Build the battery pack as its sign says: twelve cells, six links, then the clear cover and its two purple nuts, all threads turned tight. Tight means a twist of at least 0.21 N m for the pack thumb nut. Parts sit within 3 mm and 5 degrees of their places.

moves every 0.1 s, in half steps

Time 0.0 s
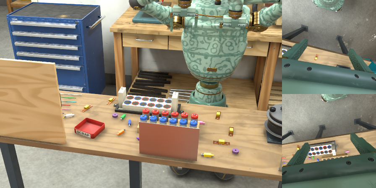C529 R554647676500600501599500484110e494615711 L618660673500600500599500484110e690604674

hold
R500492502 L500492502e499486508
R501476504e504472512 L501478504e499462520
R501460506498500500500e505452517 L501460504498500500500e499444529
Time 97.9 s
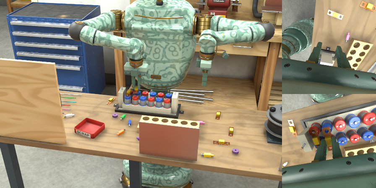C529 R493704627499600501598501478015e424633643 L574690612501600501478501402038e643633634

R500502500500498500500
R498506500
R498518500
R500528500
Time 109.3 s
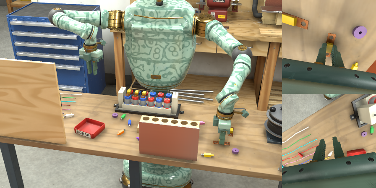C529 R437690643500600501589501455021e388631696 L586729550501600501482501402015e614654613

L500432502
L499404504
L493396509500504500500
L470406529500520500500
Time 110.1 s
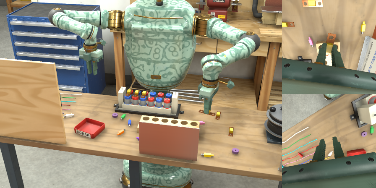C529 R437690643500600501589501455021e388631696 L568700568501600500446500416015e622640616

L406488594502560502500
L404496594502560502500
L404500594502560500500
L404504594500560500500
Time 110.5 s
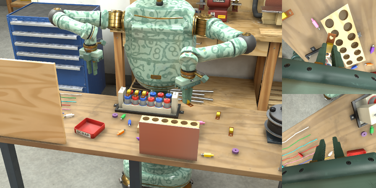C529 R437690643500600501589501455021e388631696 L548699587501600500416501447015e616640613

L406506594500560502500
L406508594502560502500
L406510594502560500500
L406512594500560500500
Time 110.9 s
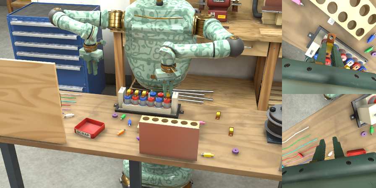C529 R437690643500600501589501455021e388631696 L528701607501600500401501488015e602641608

L409514592500558502500
L423512577502548502500
L442510558502536502500
L467506534500520502500
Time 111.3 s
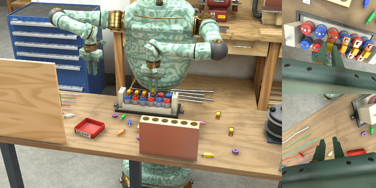C529 R437690643500600501589501455021e388631696 L513704621501600500402501521015e584644605

hold
hold
hold
hold
hold
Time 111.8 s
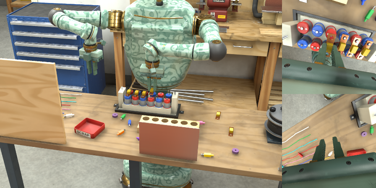C529 R437690643500600501589501455021e388631696 L512704622500600500402500521015e582645605

L500502500
L502506500500502500500
L500518500
L500526500
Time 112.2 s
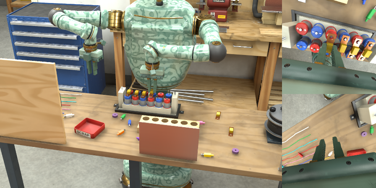C529 R437690643500600501589501455021e388631696 L512707622500600500403500522015e582647606

L500524500
L502516502
hold
hold
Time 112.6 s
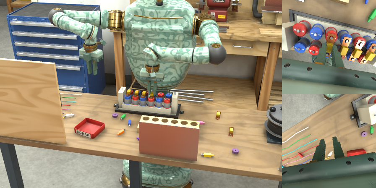C529 R437690643500600501589501455021e388631696 L512709622500600500403500522015e582649606

L500502500
hold
L500502500500500500510
L500502500500500500506
hold
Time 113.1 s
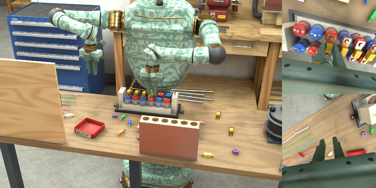C529 R437690643500600501589501455021e388631696 L512710621501600500403501522021e582649606

hold
L500492502
L502464502
L508436499
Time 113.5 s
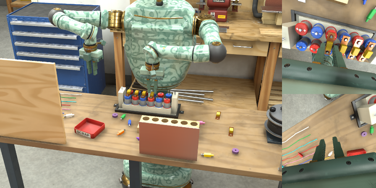C529 R437690643500600501589501455021e388631696 L513705621500600500403500522021e582647606

L534424495
L561430490500502500500
L594460483502504500500
L620490477502504500500
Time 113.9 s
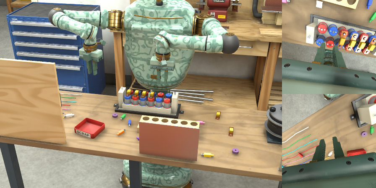C529 R437690643500600501589501455021e388631696 L528693619500600500403500524021e596637606

L630516475500504498500
L630532475500504498500
L628544475502506498500
L626552476500506498509
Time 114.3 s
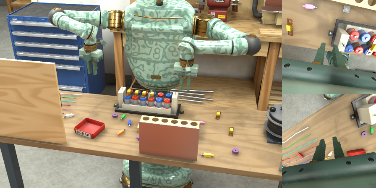C529 R437690643500600501589501455021e388631696 L555700613500600501404500527021e624643617

L624556476500504498500
L622558476500504498500
L620562477500504498500
L614562478500504500500
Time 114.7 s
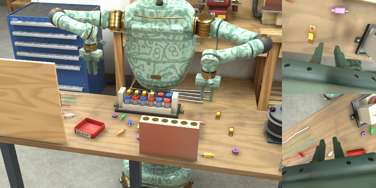C529 R437690643500600501589501455021e388631696 L581713608500600501405500530030e644649636

L596552482
L575540486498502498500
L541522491498502498500
hold
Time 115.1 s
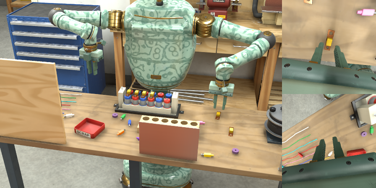C529 R437690643500600501589501455021e388631696 L594721606500600500405500532030e651649646

hold
hold
L498520502500498500500
L498538502
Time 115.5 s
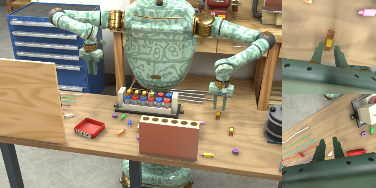C529 R437690643500600501589501455021e388631696 L594724606501600500405500531030e651650646

L500538502500498500500
L500528500
L500520500
L500514502500500500470
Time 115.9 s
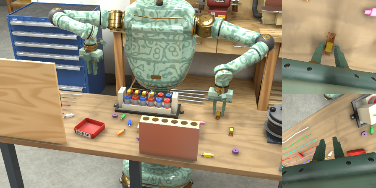C529 R437690643500600501589501455021e388631696 L594729606501600500405500530030e650652645

hold
hold
hold
L500494500
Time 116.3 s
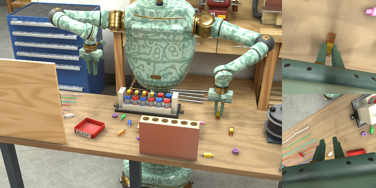C529 R437690643500600501589501455021e388631696 L594730606501600501405500530015e650652645

L500468500
L498436500
L496408503
L486394504
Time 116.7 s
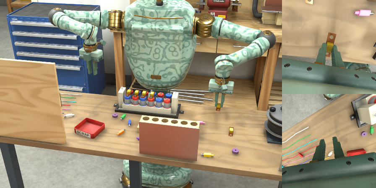C529 R437690643500600501589501455021e388631696 L593715606500600500405500530015e651648647

L459398509502498500500
L427412514502496500500e469480446
L402428520
L388442522500496500500
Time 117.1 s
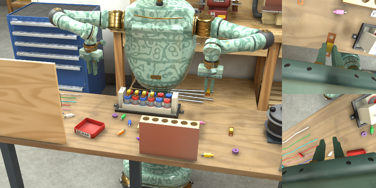C529 R437690643500600501589501455021e388631696 L576697609501600500404500528015e645644637

L380458523500494500500
L379470526500494500500
L377484526
L376498524500496502500
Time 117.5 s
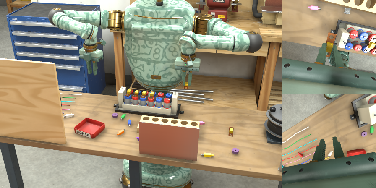C529 R437690643500600501589501455021e388631696 L550692614501600500403501525015e625640618

L384518523500494502500
L400538520500494502500
L435554512
L470556505
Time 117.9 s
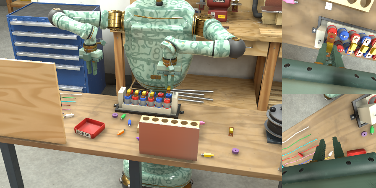C529 R437690643500600501589501455021e388631696 L532701617501600500402501522015e604643608

L492538503
hold
hold
hold
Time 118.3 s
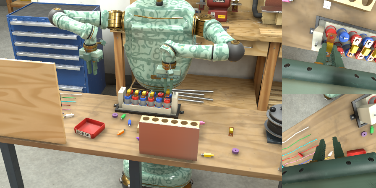C529 R437690643500600501589501455021e388631696 L532704617501600500402501522015e603647608

L500502500
L500506502
L500518502
L500528502
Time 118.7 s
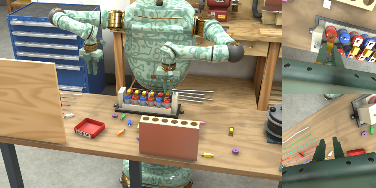C529 R437690643500600501589501455021e388631696 L532707618501600500402501522015e603648608

L500526500
L500516500
hold
hold
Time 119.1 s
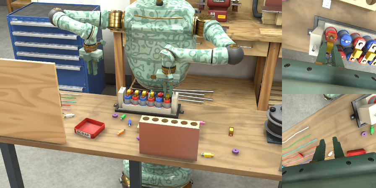C529 R437690643500600501589501455021e388631696 L532710618500600500402500522015e603651609

L502500502
hold
L500500502500500500510
L500500500500500500506
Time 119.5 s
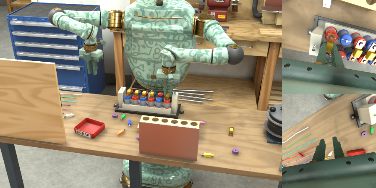C529 R437690643500600501589501455021e388631696 L532710618500600500402500522022e603651609

hold
hold
L500482502
L500452502
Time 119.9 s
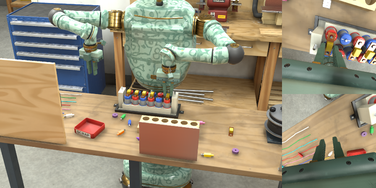C529 R437690643500600501589501455021e388631696 L532707618500600500402500522021e603650609

L502432500
L504432499
L520454489
L546486468
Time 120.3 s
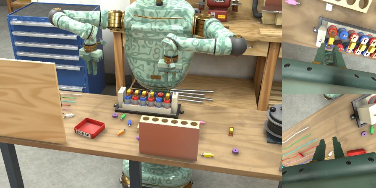C529 R437690643500600501589501455021e388631696 L535695616500600500402500522021e605641609

L573512450500502500500
L593528438
L601534433500502500500
L603538433500502500500
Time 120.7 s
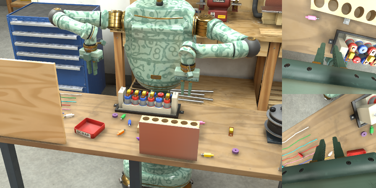C529 R437690643500600501589501455021e388631696 L554701602500600501403500523021e623646617

L603540433500502498500
L602540431500502498500
L602540431498502500509
L602542431498502500500
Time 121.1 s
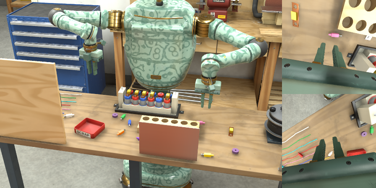C529 R437690643500600501589501455021e388631696 L577710588500600501403500525030e636651627

L602542431
L600542431500502498500
L591538439498502498500
L573532450498502500500
